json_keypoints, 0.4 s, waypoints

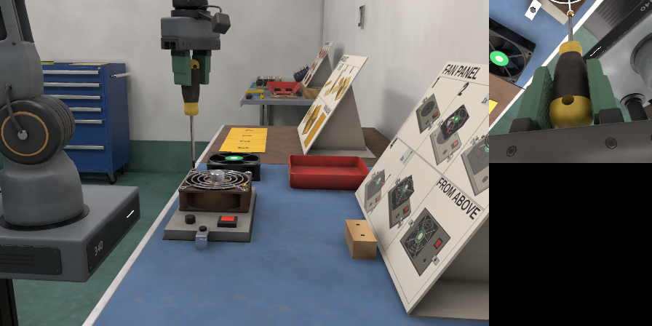R 336 56 233, -1 1 -100, -63 -77 0, 31. Base. Camera 503 -768 288, -8 97 -25, 100 9 1
{"arm": {"points": [337.3, 54.3, 352.9, 352.0, 75.6, 233.0, 319.5, 35.9, 232.9]}, "base": [0.0, 0.0, 0.000]}

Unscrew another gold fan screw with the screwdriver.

{"arm": {"points": [336.9, 53.8, 347.3, 348.7, 71.4, 227.3, 322.2, 39.1, 227.3]}, "base": [0.6, 0.0, 0.000]}
